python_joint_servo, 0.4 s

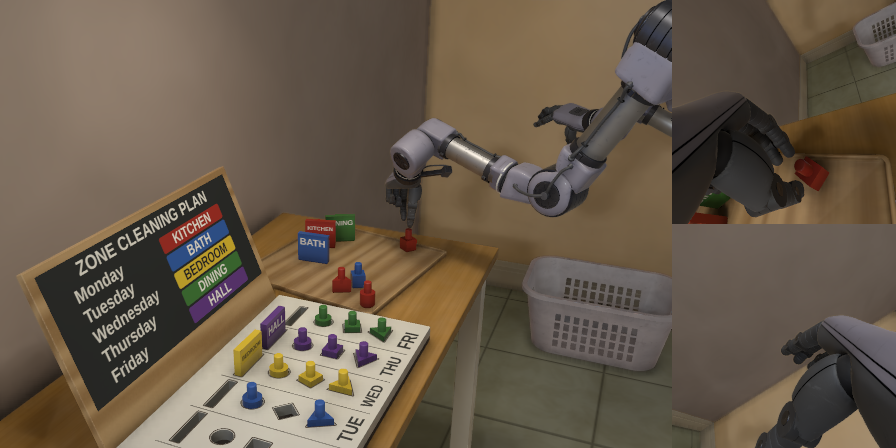R joints -13 18 128 155 49 -160, 482 -303 211, 52 -44 -73, 82 1 57, 96, tips 15 -12 123, 26 105 124, 5 106 125, -16 106 122, -40 102 103. L joints 24 1 81 27 -78 -45, 581 199 95, 0 0 -100, -70 71 0, 26, tips 15 -27 124, 22 -67 125, 5 -67 125, -11 -40 66, -27 -38 59. Torso joints 569. Base. Camera -393 1502 745, 63 -68 -38, -73 -68 0
right.servo_j([-0.234, 0.320, 2.239, 2.703, 0.859, -2.799])
right.gripper.move(0.096)
right.move_thumb(0.015, -0.012, 0.123)
right.move_index(0.026, 0.105, 0.124)
right.move_middle(0.005, 0.106, 0.125)
right.move_ring(-0.016, 0.106, 0.122)
right.move_little(-0.040, 0.102, 0.103)
left.servo_j([0.410, 0.013, 1.415, 0.468, -1.362, -0.781])
left.gripper.move(0.026)
left.move_thumb(0.015, -0.027, 0.124)
left.move_index(0.022, -0.067, 0.125)
left.move_middle(0.005, -0.067, 0.125)
left.move_ring(-0.011, -0.040, 0.066)
left.move_little(-0.027, -0.038, 0.059)
torso.move(0.569)
base.move(0.000, 0.000, 0.000)

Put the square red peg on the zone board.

right.servo_j([-0.233, 0.322, 2.239, 2.706, 0.860, -2.798])
left.servo_j([0.434, -0.016, 1.365, 0.435, -1.341, -0.786])
left.move_thumb(0.015, -0.026, 0.125)
left.move_middle(0.005, -0.068, 0.125)
